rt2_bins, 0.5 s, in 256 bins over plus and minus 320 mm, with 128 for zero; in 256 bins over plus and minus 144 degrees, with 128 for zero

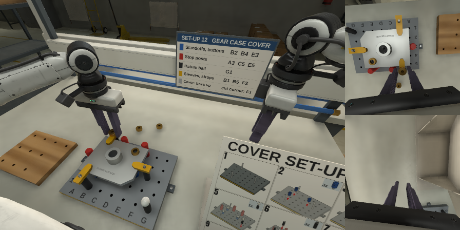R 502 -89 169, 0 0 -100, -99 16 0, 27. L 396 353 105, 0 0 -100, -14 99 0, 34. Base. Camera 148 31 500, 69 27 -67, 37 -93 0

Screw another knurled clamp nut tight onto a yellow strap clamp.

0 128 128 128 128 128 128 201 129 127 138 128 128 131 186 128 128 128
